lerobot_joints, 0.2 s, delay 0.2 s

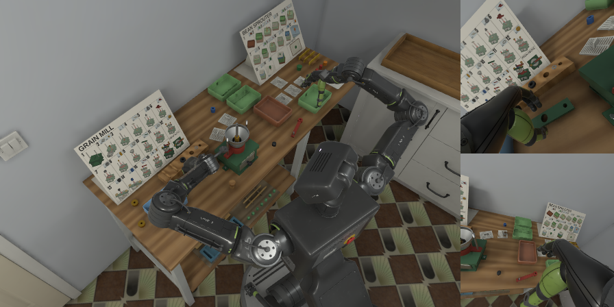R joints 125 73 -86 110 -87 88 -126, 435 -312 316, 4 25 -97, 98 -18 0, 96, tips 15 -12 123, 21 106 124, 4 106 125, -13 107 122, -28 104 102. L joints 109 39 -123 108 56 -63 97, 533 183 37, 1 -1 -100, -97 -25 0, 38, tips 15 -20 124, 24 -73 125, 7 -73 125, -10 -40 65, -21 -40 59. Torso joints 337. Base. Camera -218 490 1287, 49 -31 -81, -55 -83 -1
{"right_j1.pos": 125.5, "right_j2.pos": 72.9, "right_j3.pos": -86.3, "right_j4.pos": 110.3, "right_j5.pos": -86.8, "right_j6.pos": 87.5, "right_j7.pos": -125.7, "right_grip.pos": 100, "right_thumb_x.pos": 15.0, "right_thumb_y.pos": -12.0, "right_thumb_z.pos": 123.1, "right_index_x.pos": 21.1, "right_index_y.pos": 105.7, "right_index_z.pos": 124.2, "right_middle_x.pos": 4.0, "right_middle_y.pos": 106.3, "right_middle_z.pos": 125.3, "right_ring_x.pos": -12.5, "right_ring_y.pos": 106.7, "right_ring_z.pos": 121.6, "right_little_x.pos": -28.1, "right_little_y.pos": 104.4, "right_little_z.pos": 102.2, "left_j1.pos": 108.6, "left_j2.pos": 38.8, "left_j3.pos": -123.5, "left_j4.pos": 108.2, "left_j5.pos": 56.5, "left_j6.pos": -62.9, "left_j7.pos": 97.0, "left_grip.pos": 40, "left_thumb_x.pos": 14.5, "left_thumb_y.pos": -19.9, "left_thumb_z.pos": 124.5, "left_index_x.pos": 23.8, "left_index_y.pos": -73.3, "left_index_z.pos": 125.5, "left_middle_x.pos": 6.5, "left_middle_y.pos": -73.0, "left_middle_z.pos": 125.2, "left_ring_x.pos": -9.9, "left_ring_y.pos": -40.2, "left_ring_z.pos": 65.2, "left_little_x.pos": -21.4, "left_little_y.pos": -39.6, "left_little_z.pos": 59.3, "t1.pos": 336.9, "forward.pos": 0.0, "left.pos": 0.0, "turn_left.pos": 0.0}

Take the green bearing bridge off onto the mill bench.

{"right_j1.pos": 125.4, "right_j2.pos": 72.9, "right_j3.pos": -86.3, "right_j4.pos": 110.3, "right_j5.pos": -86.8, "right_j6.pos": 87.5, "right_j7.pos": -125.8, "right_grip.pos": 100, "right_thumb_x.pos": 14.9, "right_thumb_y.pos": -12.0, "right_thumb_z.pos": 123.1, "right_index_x.pos": 21.1, "right_index_y.pos": 105.6, "right_index_z.pos": 124.3, "right_middle_x.pos": 3.9, "right_middle_y.pos": 106.3, "right_middle_z.pos": 125.3, "right_ring_x.pos": -12.6, "right_ring_y.pos": 106.7, "right_ring_z.pos": 121.6, "right_little_x.pos": -28.2, "right_little_y.pos": 104.3, "right_little_z.pos": 102.2, "left_j1.pos": 109.0, "left_j2.pos": 39.0, "left_j3.pos": -123.2, "left_j4.pos": 108.3, "left_j5.pos": 57.1, "left_j6.pos": -63.2, "left_j7.pos": 96.5, "left_grip.pos": 40, "left_thumb_x.pos": 15.5, "left_thumb_y.pos": -19.9, "left_thumb_z.pos": 124.5, "left_index_x.pos": 23.4, "left_index_y.pos": -74.5, "left_index_z.pos": 125.9, "left_middle_x.pos": 6.5, "left_middle_y.pos": -73.9, "left_middle_z.pos": 124.7, "left_ring_x.pos": -9.9, "left_ring_y.pos": -40.1, "left_ring_z.pos": 66.1, "left_little_x.pos": -21.0, "left_little_y.pos": -39.5, "left_little_z.pos": 59.8, "t1.pos": 336.9, "forward.pos": 0.1, "left.pos": -0.1, "turn_left.pos": 0.0}
